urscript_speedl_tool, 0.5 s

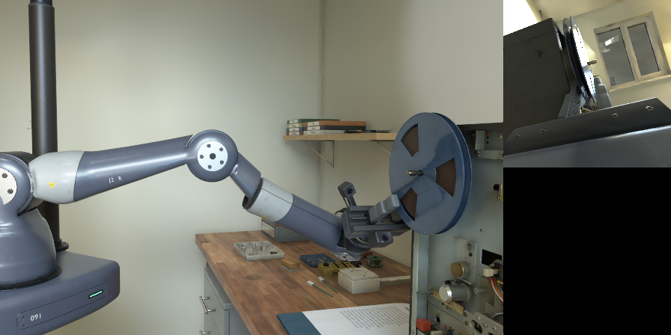R 244 98 666, 18 -49 -85, -98 0 -21, 25. Camera 434, 0 6 100, 100 0 0

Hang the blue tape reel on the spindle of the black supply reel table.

speedl(in_tool([0.000, 0.034, -0.085, 0.00, 0.00, 0.00]), a=5)
rq_move(196)
